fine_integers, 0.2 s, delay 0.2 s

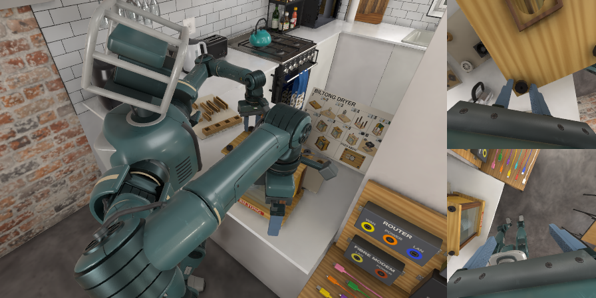R 357 -207 439, 0 0 -100, 0 -100 0, 110. L 315 326 257, 0 0 -100, -95 -31 0, 34. Base. Camera 291 -570 899, -8 76 -65, 100 10 0
35724,-20703,43877,-31407,0,-4,11000,31540,32591,25700,25446,-18412,38,3408,0,0,0

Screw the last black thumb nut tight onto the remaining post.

35723,-20704,43876,-31407,0,-4,11000,31526,32576,25705,25416,-18437,30,2608,-24,13,-1
